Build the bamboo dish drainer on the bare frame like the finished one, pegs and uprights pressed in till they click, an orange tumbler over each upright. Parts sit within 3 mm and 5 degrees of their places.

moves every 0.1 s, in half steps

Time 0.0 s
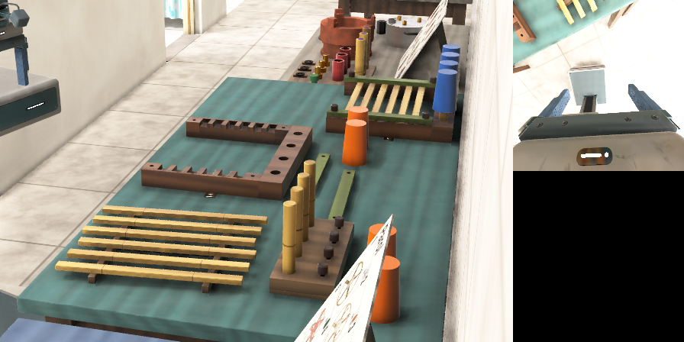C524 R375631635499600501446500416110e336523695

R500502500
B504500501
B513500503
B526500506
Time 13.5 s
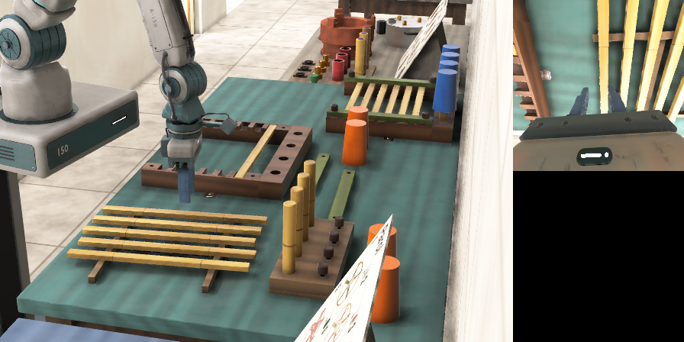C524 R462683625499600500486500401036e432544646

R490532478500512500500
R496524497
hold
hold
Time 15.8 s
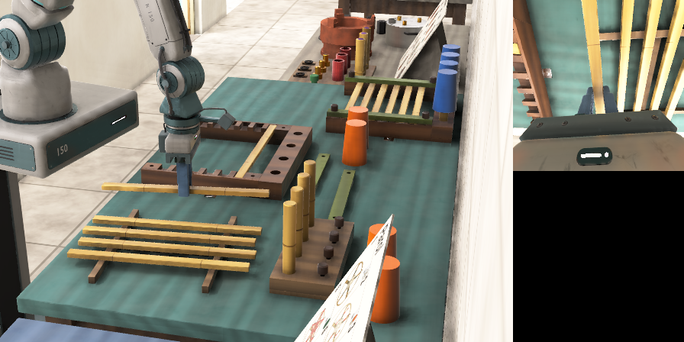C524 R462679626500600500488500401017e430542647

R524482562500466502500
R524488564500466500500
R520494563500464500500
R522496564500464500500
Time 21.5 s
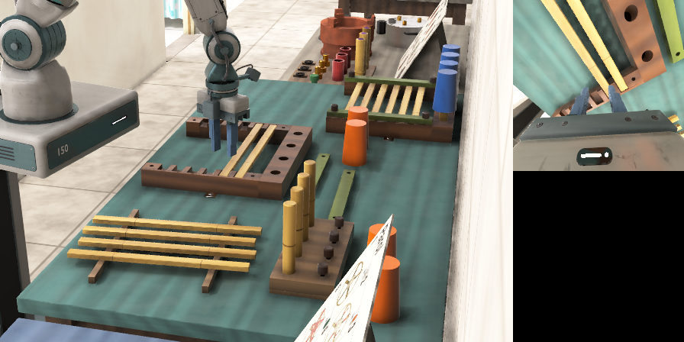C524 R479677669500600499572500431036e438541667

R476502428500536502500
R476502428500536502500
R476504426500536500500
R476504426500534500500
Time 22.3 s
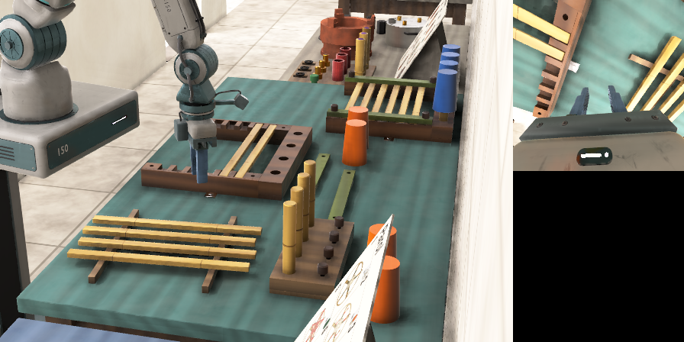C524 R468677639499600499529500404036e432540653

R476508426500536500500
R476510426500536500500
R476512428500536500500
R476520428500534500500
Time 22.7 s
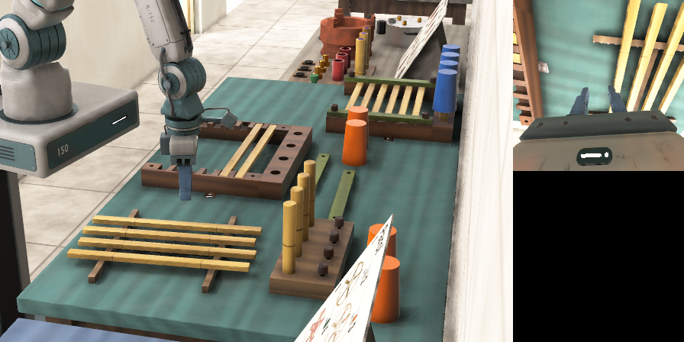C524 R463679623499600500501500400036e429542644

R476528428500534500500
R483532445500526500500
R491532474500512500500
R499522496
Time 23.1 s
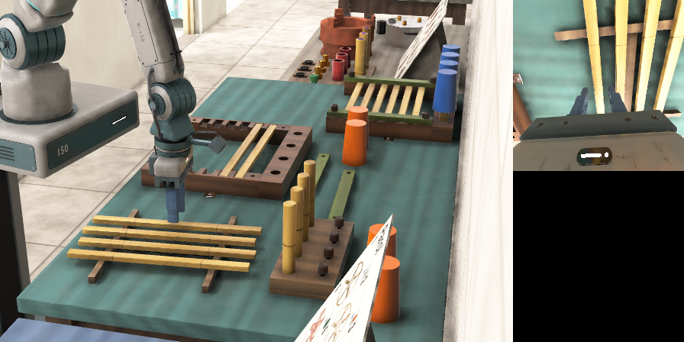C524 R459686612499600501483501401036e430548636

R500510502
hold
R500502500
hold
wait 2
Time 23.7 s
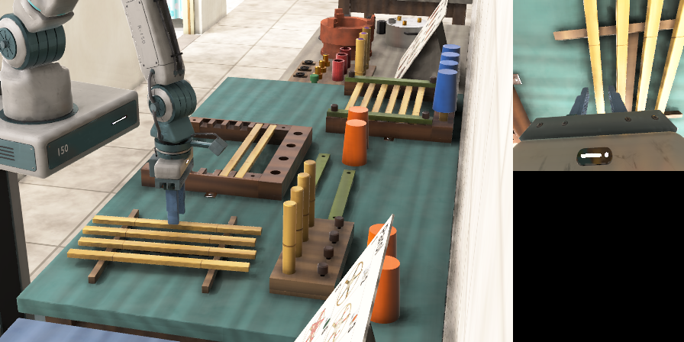C524 R459686612499600500483500401036e431548636

R500520500
R500536500
R502532500
R500516500
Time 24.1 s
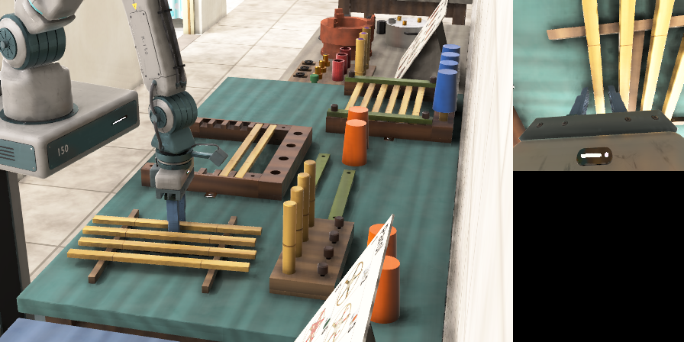C524 R459691612499600501483500401036e434552634

R500506500
hold
hold
R500502500500500500464
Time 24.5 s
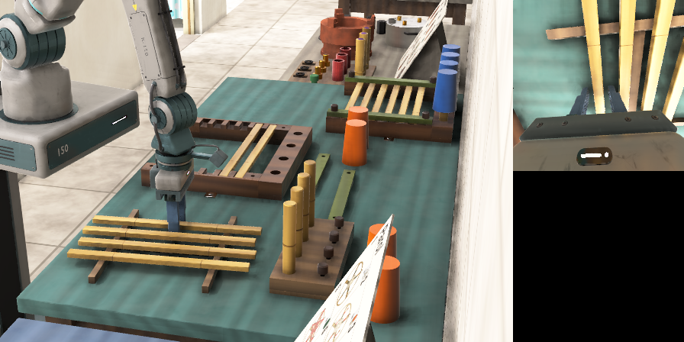C524 R459692612499600500483500401036e434552634

hold
hold
hold
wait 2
R500458500
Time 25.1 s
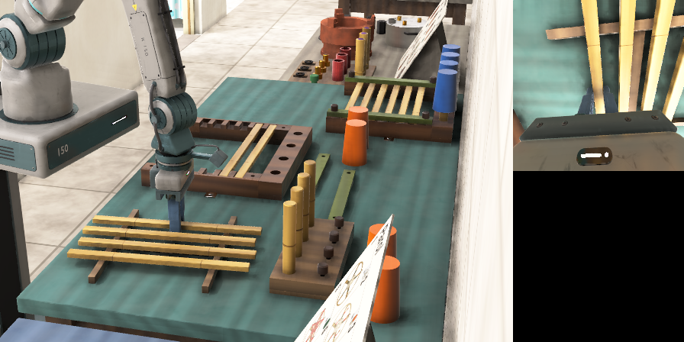C524 R459691612499600501483500401017e434552634

R501418504500498500500
R506426532500486500500
R512460560500472502500
R518480573500466502500
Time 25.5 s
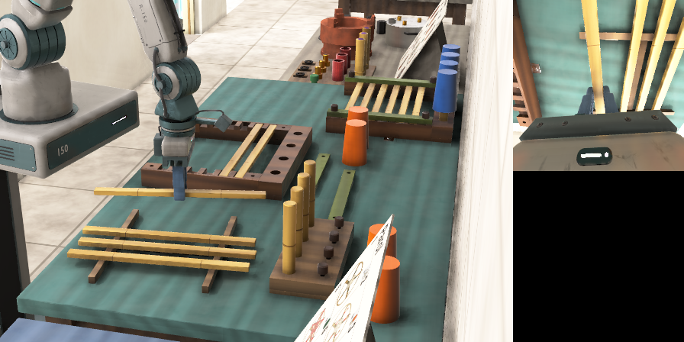C524 R461678621499600500497500400017e427542643

R517488575500464500500
R515494575500464500500
R517498575500466500500
R517498575500466500500
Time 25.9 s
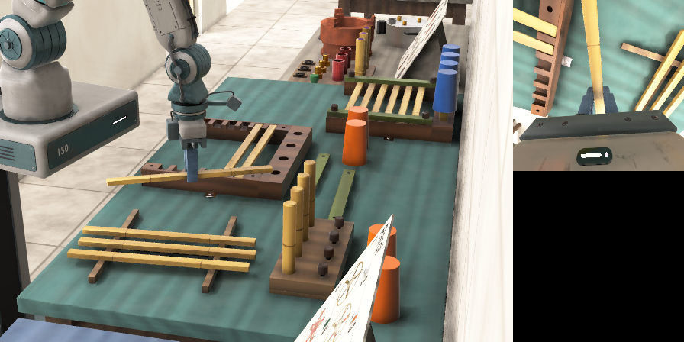C524 R465676637499600499524499403017e429539651

R515498575500464500500
R515500575502464500500
R517500575502464500500
R517500575500464500500
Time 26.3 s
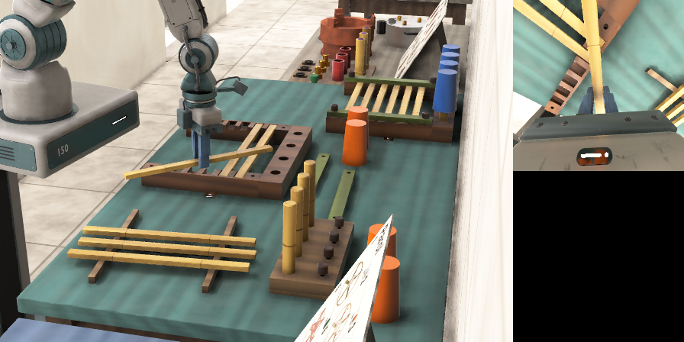C524 R469675653499600499549500413017e431538658

R517502575500464500500
R517502575500466500500
R517504575502466498500
R515504575502464498500
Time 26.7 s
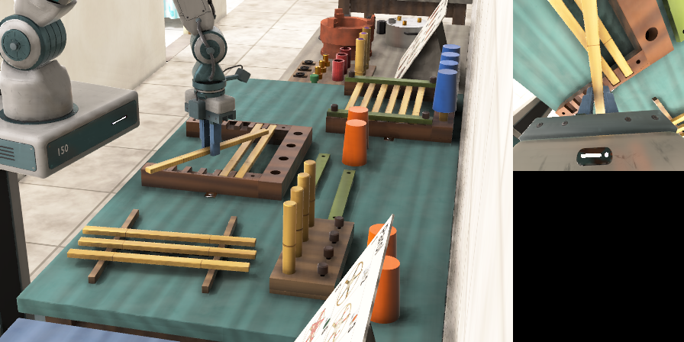C524 R473675667499600499568500427017e434538666

R515506575500464500500e514504540
R517506575500464500500
R517508575500464500500
R516510573500466500500
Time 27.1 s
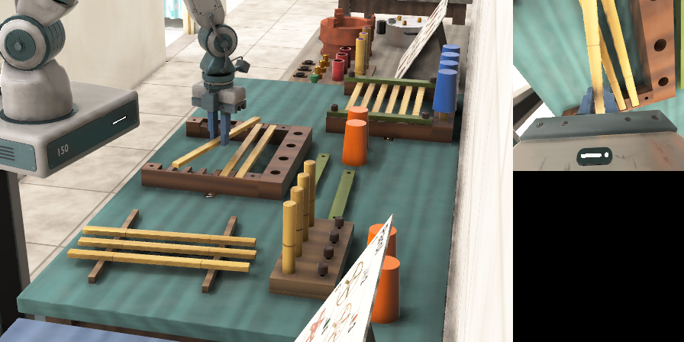C524 R477677685499600499587500451017e438540673

R516512573500466500500
R515520575500464500500
R515528566500468500500
R508532540500480500500
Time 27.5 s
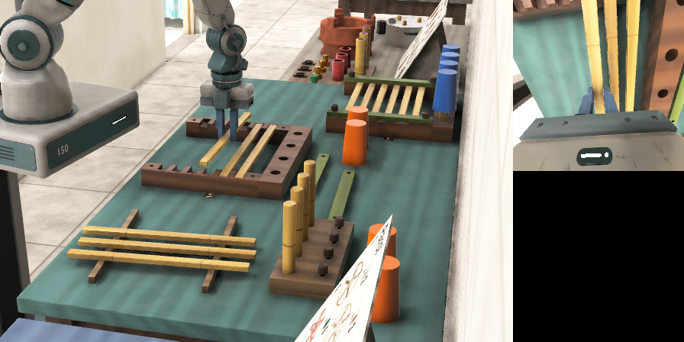C524 R481681700499600499596500473017e444545681

R503528515
R500516500
hold
hold
hold
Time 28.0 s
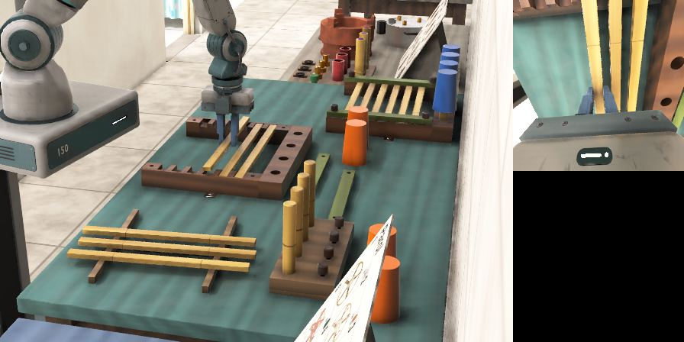C524 R481684701499600499597500475017e447547682

hold
R500502500
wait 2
R502508498
R502514498
R500512500
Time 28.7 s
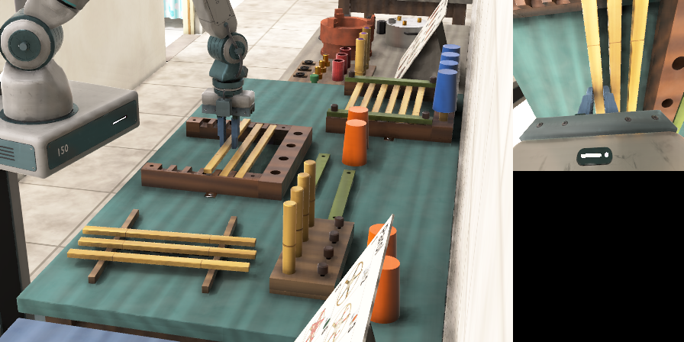C524 R481686701499600499597500475017e448548683

R495508503
R496508501
R500512500
R502512500
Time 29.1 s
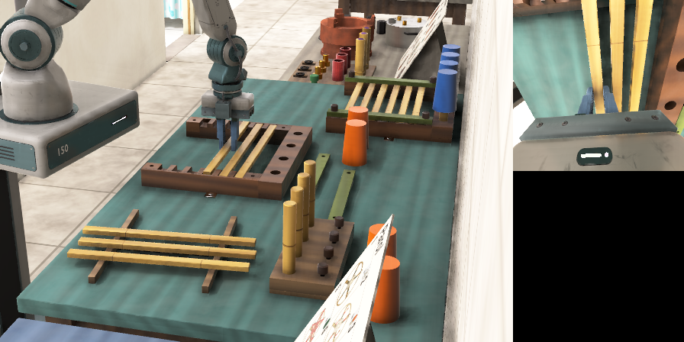C524 R481687701499600499597500475017e448549684

R500510498
R500506498
hold
hold
R500502500
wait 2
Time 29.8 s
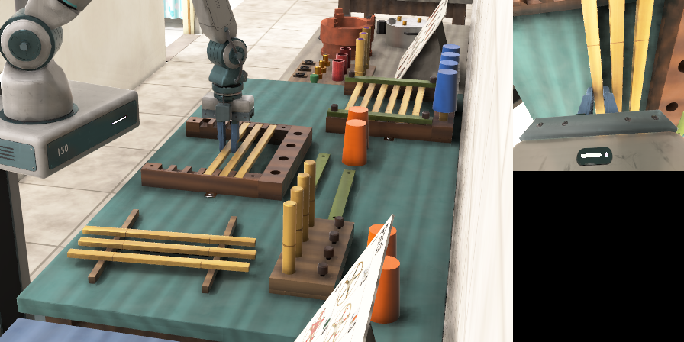C524 R481688701500600499597500475017e449550684

R500502500500500500510
R500502500500500500507
hold
hold
